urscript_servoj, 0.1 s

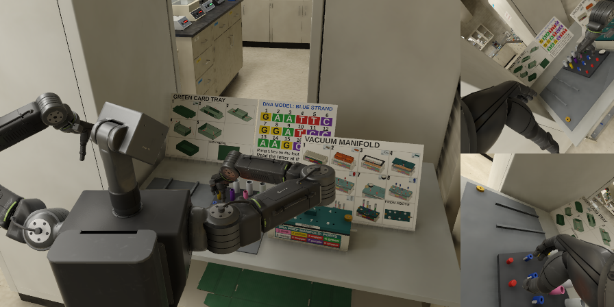R joints 90 59 -98 119 64 -52 38, 498 -161 924, -1 0 -100, 86 52 0, 43, tips 12 12 105, 20 67 105, 6 67 105, -9 34 56, -18 33 50. L joints 145 68 -107 126 106 -76 35, 399 206 1173, 0 0 -100, -91 42 0, 81, tips 13 10 103, 18 -89 104, 3 -90 105, -11 -90 102, -24 -88 86. Torso joints 682. Base. Camera -674 -291 1780, 86 6 -50, 5 -100 -4
servoj([1.5680, 1.0320, -1.7029, 2.0831, 1.1243, -0.9106, 0.6645]) # right
rq_move(120) # right
set_thumb([0.012, 0.012, 0.105]) # right
set_index([0.020, 0.067, 0.105]) # right
set_middle([0.006, 0.067, 0.105]) # right
set_ring([-0.009, 0.034, 0.056]) # right
set_little([-0.018, 0.033, 0.050]) # right
servoj([2.5357, 1.1890, -1.8625, 2.1966, 1.8496, -1.3198, 0.6084]) # left
rq_move(0) # left
set_thumb([0.013, 0.010, 0.103]) # left
set_index([0.018, -0.089, 0.104]) # left
set_middle([0.003, -0.090, 0.105]) # left
set_ring([-0.011, -0.090, 0.102]) # left
set_little([-0.024, -0.088, 0.086]) # left
set_torso([0.682])
set_base([0.000, 0.000, 0.0000])

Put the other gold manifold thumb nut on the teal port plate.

servoj([1.5338, 0.8509, -1.6875, 2.0404, 1.0501, -0.9367, 0.7705]) # right
rq_move(121) # right
set_thumb([0.013, 0.011, 0.105]) # right
set_ring([-0.009, 0.034, 0.055]) # right
set_little([-0.018, 0.033, 0.049]) # right
servoj([2.5360, 1.1897, -1.8621, 2.1963, 1.8509, -1.3198, 0.6081]) # left
set_base([0.000, 0.000, 0.0006])
